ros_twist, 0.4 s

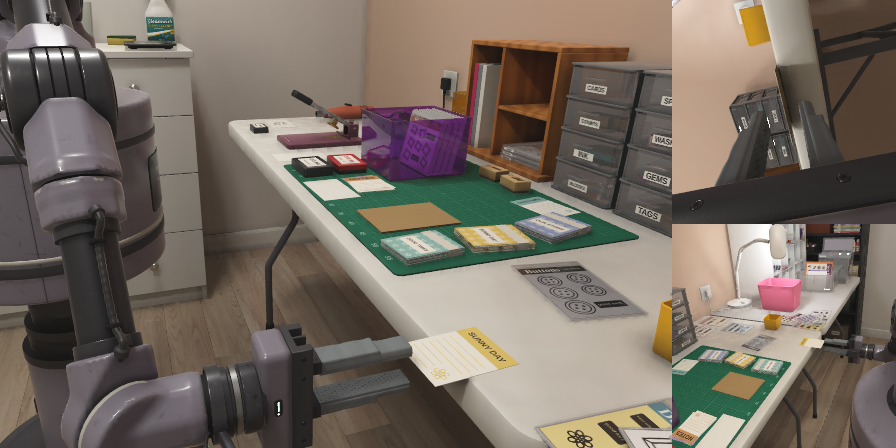R 365 -519 742, 100 0 0, 0 0 -100, 30. Camera 142 -926 1075, 33 87 -37, 94 -35 2

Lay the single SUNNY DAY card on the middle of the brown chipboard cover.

twist: {linear: {x: 0.018, y: -0.003, z: 0.001}, angular: {x: 0.00, y: 0.00, z: 0.02}}
gripper: {position: 0.030}
